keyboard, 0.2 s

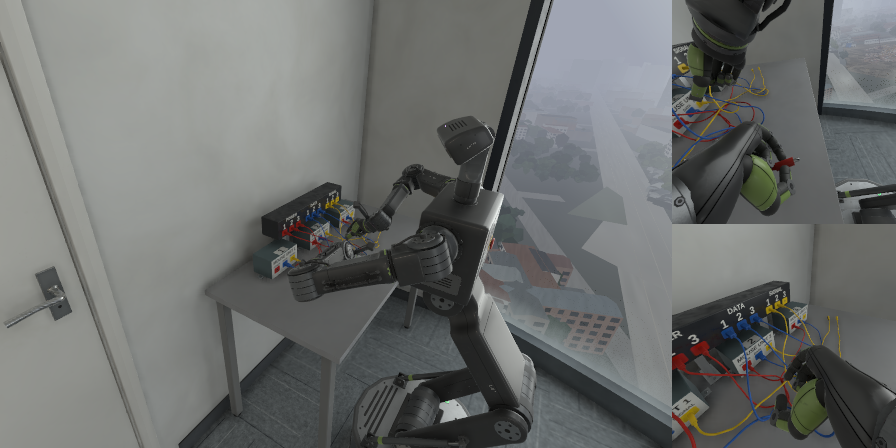R 78 713 1276, -63 77 12, 19 0 98, 11, tips 18 28 106, 18 66 108, 6 43 75, -10 41 66, -22 39 60. L 165 794 1099, 45 89 -7, -17 1 -99, 1, tips 18 -35 106, 18 -57 108, 7 -44 65, -10 -41 58, -21 -40 53. Base. Camera 1609, 2 46 89, 100 -5 0

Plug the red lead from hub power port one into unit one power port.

R> x1 L> s1 x1 middle 0 -1 -1 ring -1 -1 -1 little 0 -1 -1 B 0 -1 0.0
